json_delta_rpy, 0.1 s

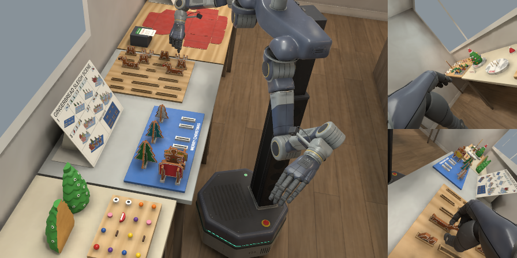R 299 -544 945, 0 1 -100, 38 93 1, 10, tips 15 29 124, 15 65 125, 6 43 74, -10 40 66, -21 39 60. L 232 696 1170, 39 27 -88, -73 -49 -48, 96, tips 15 12 123, 21 -106 124, 4 -106 125, -13 -107 122, -28 -104 102. Base. Camera 726 1422 2128, -20 -73 -66, -97 21 6

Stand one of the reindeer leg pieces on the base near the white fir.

{"right": {"position": {"x": -1.7, "y": -4.3, "z": -13.3}}}
